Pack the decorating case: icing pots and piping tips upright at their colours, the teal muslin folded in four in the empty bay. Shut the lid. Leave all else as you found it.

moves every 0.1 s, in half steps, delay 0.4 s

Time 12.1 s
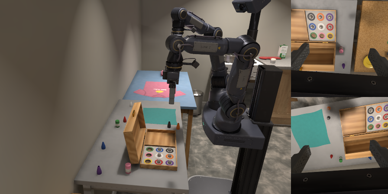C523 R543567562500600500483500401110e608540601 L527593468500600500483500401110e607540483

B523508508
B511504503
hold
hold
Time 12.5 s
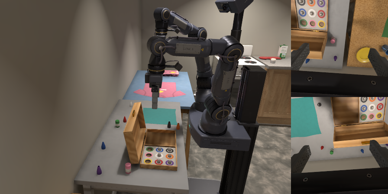C523 R521567553500600500488500401110e583540595 L510593458500600500488500401110e589540477

hold
hold
hold
hold
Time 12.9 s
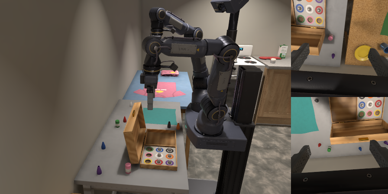C523 R517567551500600500489500401110e576539593 L507592457500600500489500401110e583540475

hold
L492526508504516504460
L480558515508534506460
L470584519510546508460
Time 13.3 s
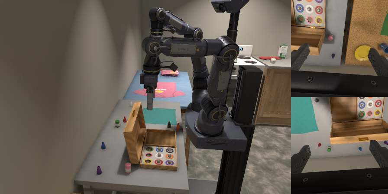C523 R517567551500600500489500401110e576540593 L507593456500600500489500401110e583540475

L467592521512552512500
L467596525512554512460
L469594523512554512460
L469596523512556512471
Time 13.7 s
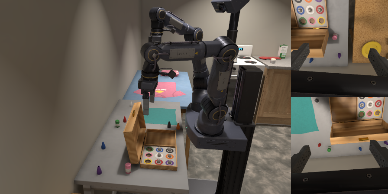C523 R517567551500600500489500401110e576540593 L504601458498600504473504404110e582540475

L467598523512556512500
L467596523512556512500
L469596525514556512500
L471594523512554512500
